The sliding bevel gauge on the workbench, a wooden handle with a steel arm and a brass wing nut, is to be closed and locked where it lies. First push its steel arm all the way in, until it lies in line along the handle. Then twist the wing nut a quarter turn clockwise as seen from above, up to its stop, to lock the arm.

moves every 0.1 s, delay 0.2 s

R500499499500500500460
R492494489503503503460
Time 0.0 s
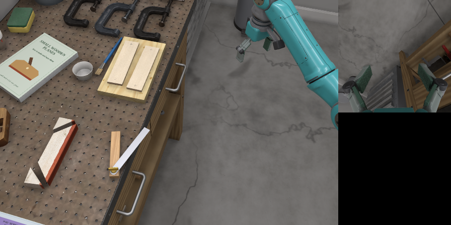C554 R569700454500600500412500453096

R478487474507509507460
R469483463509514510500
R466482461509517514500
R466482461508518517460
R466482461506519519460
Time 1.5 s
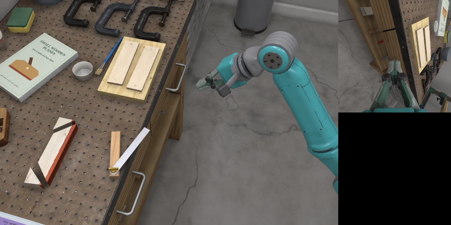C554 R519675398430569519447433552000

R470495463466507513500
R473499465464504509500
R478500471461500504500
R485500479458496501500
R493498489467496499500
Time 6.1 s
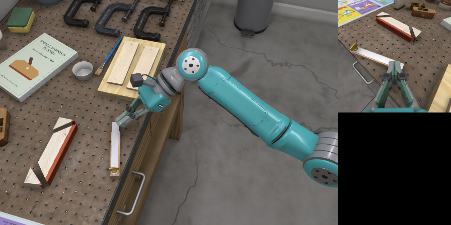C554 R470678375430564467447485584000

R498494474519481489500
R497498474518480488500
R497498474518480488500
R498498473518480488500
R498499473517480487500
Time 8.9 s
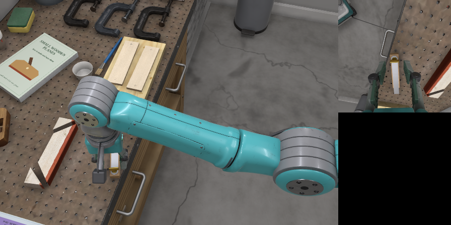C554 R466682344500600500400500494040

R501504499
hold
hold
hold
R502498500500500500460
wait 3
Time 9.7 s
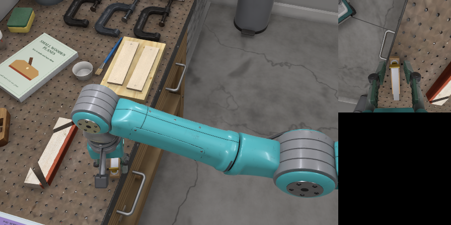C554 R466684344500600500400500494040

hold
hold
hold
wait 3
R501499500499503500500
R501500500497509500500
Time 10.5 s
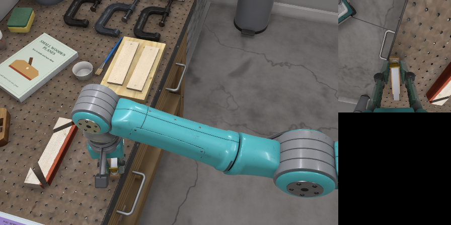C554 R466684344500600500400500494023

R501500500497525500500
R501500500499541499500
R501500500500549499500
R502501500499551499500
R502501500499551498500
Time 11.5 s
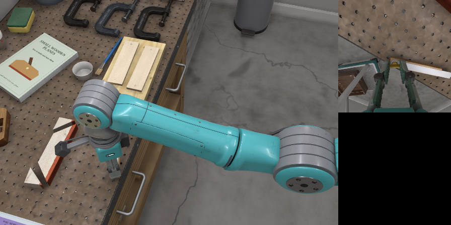C554 R466684344500600495485505599023

R502500500499510499500
R501499500500504500500
hold
hold
R502498500500500500523
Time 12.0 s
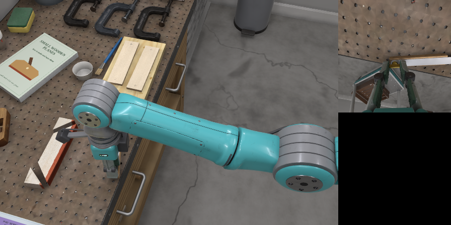C554 R466684345500600495505505600023

R502497500
hold
hold
R501497499
hold
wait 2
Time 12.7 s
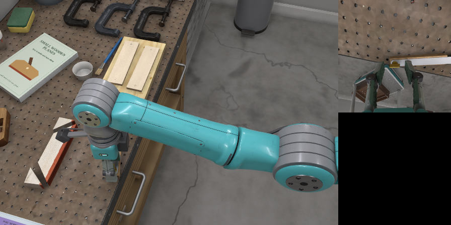C554 R466684344500600494505506600046

R505485499501500503500
R508473499503500507500
R512474498506501511500
R515480497508501513500
R518483496509501516500
R521482496511501519500
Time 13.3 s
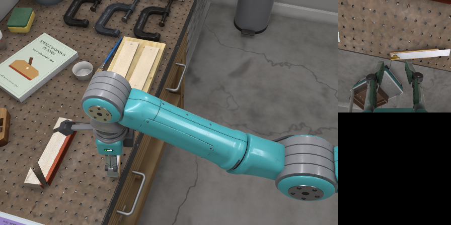C554 R469675344488599501506500600046

R523482495513501521500
R525481495514502523500
R526480495514502524500
R525480495513501523500
R523481495512501521500
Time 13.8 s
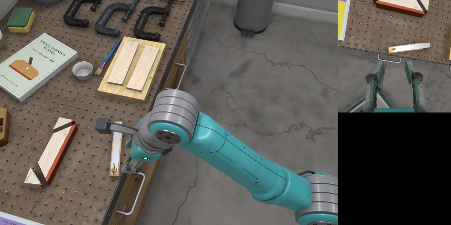C554 R481665342452585522512481597046

R518485496510501516500
R512490497507501510500
R506495499503501505500
R503498500501500502500
hold
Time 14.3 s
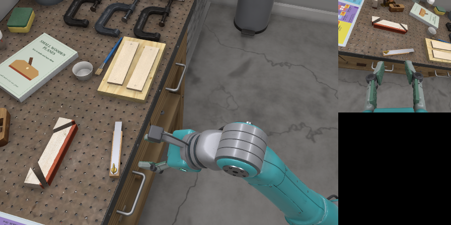C554 R490658340430562536521470593046

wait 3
R501498499
R500499499
hold
R501498499
hold
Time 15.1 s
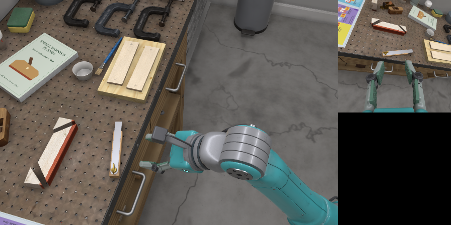C554 R490658340430561536521469593046

hold
hold
hold
hold
hold
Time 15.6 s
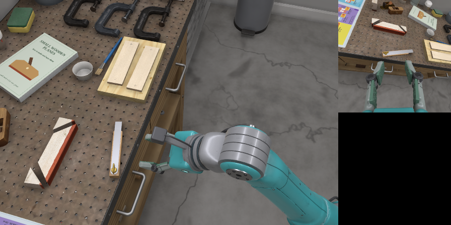C554 R490658340430561536521469593046

hold
hold
hold
hold
hold
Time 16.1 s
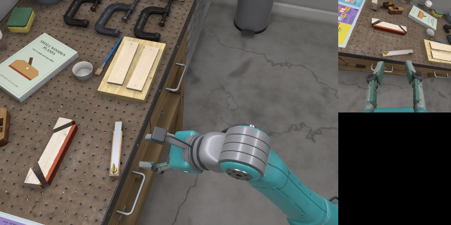C554 R490658340430561536521469593046

done
